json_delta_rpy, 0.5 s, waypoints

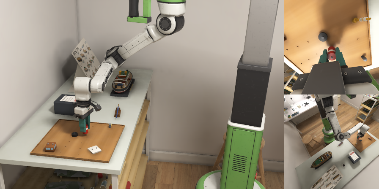R 637 334 892, 0 0 -100, -2 -100 0, 27. Base. Camera -148 1606 1692, 33 -86 -39, -93 -37 2

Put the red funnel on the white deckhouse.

{"arm": {"position": {"x": 5.5, "y": -35.9, "z": 102.1}, "rotation": {"roll": 0.1, "pitch": -0.1, "yaw": -2.5}, "grip": 0.26}}
